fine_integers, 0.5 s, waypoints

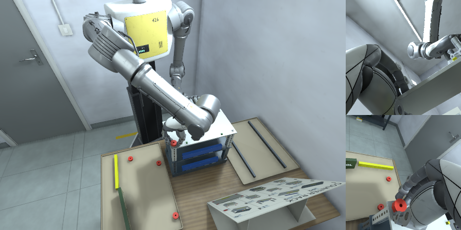R 616 -143 277, 0 0 -100, -79 -62 0, 19, tips 15 32 134, 26 68 136, 7 67 135, -11 46 61. L 536 33 270, 97 -24 -10, -9 2 -100, 25, tips 11 -2 133, 22 -42 120, 5 -43 116, -11 -42 115. Base. Camera 1001 -354 871, -62 34 -71, 50 87 -2
61577,-14323,27724,28241,-13721,-16,1941,1540,3153,13438,2578,6759,13589,719,6668,13546,-1075,4591,6146,53633,3296,27009,-11447,14662,-13329,2472,1066,-191,13347,2158,-4223,12023,538,-4342,11619,-1116,-4242,11472,0,0,0

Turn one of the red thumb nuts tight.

61727,-14539,27621,17486,-26147,-38,360,1536,4412,13016,2458,6151,13369,626,6163,13316,-1078,4589,6319,53569,3306,26916,-11455,14651,-13357,2425,1036,-100,13386,2147,-4157,11986,538,-4332,11607,-1072,-3630,11253,10,-3,4
